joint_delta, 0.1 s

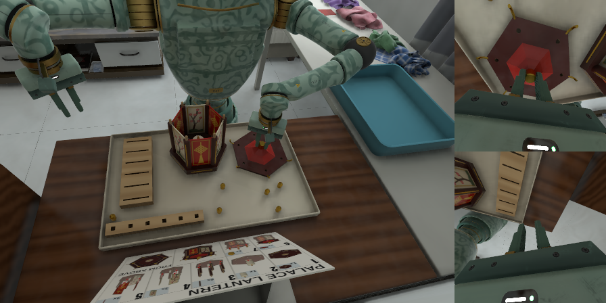R joints 130 76 -94 105 -131 139 -51, 449 -418 267, 0 1 -100, 49 -87 0, 20. L joints 106 30 -104 109 114 -93 77, 473 106 60, 1 2 -100, -50 -86 -2, 20. Torso joints 215. Base. Camera 954 -164 721, -57 17 -80, 20 98 7

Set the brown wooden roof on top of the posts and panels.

R500500500501500501500500 L509501501505510496504480 B500500500
